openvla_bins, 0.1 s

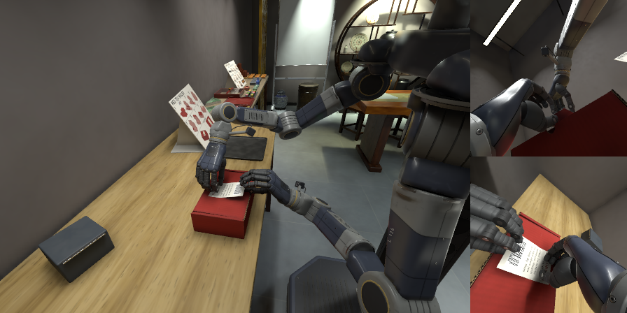R -59 95 703, 4 87 50, -39 47 -79, 21, tips 18 29 125, 21 64 125, 4 64 125, -12 65 121, -28 67 109. L 32 85 676, -96 11 24, 21 86 46, 24, tips 15 -25 125, 20 -65 126, 4 -64 125, -12 -65 122, -27 -67 109. Base. Camera 1317, -4 -87 -49

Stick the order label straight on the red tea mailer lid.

128 128 128 128 128 128 28 128 132 127 128 127 127 128 128 128 128 128 128 128 128 128 131 128 127 128 128 128 65 128 131 128 129 126 128 128 126 128 128 126 128 128 125 128 128 128 128
